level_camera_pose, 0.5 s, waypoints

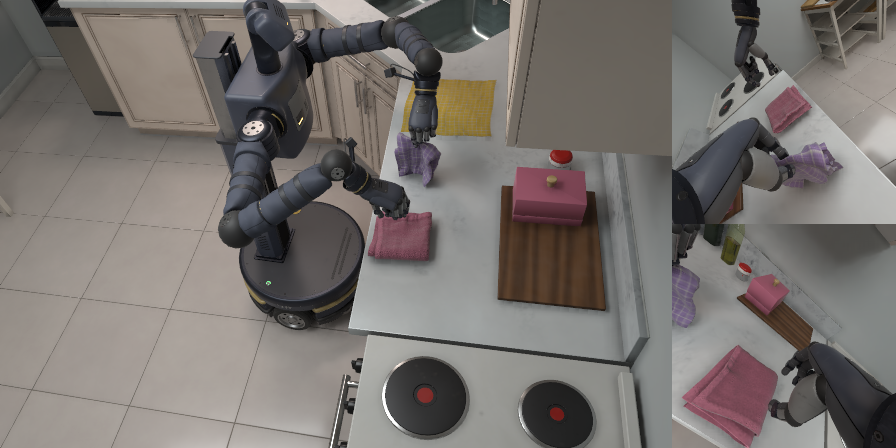R 15 1140 966, 8 100 -1, 99 -8 -12, 26, tips 15 18 124, 15 75 125, 6 44 75, -10 40 66, -22 39 60. L 99 1151 1227, -1 100 -1, 23 1 97, 0, tips 15 -35 124, 17 -49 125, 6 -45 63, -10 -43 56, -22 -42 51. Base. Camera 2196, -9 77 64, 99 11 0
R504785491508600499599492488026t500500500i500500500m500500500r500500500l500500500 L525788557499600499523501597000t500500500i500500500m500500500r500500500l500500500 B500500500

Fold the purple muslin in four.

R504785491508600500599492488026m499500500 L525785555t502476491i504522489m500500501l501501500
